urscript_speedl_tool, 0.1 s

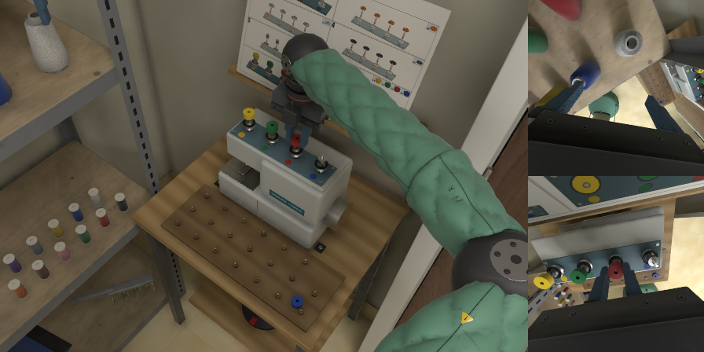R 86 742 704, 0 100 0, 82 0 -57, 24. L -413 455 696, 0 100 0, 100 0 7, 110. Camera 1715, 2 78 63, 100 -2 0

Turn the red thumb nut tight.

speedl(in_tool([0.000, 0.000, 0.000, 0.00, 0.00, 1.94]), a=5) # right
rq_move(213) # right
speedl(in_tool([0.000, 0.000, 0.000, 0.00, 0.00, 0.00]), a=5) # left
rq_move(0) # left
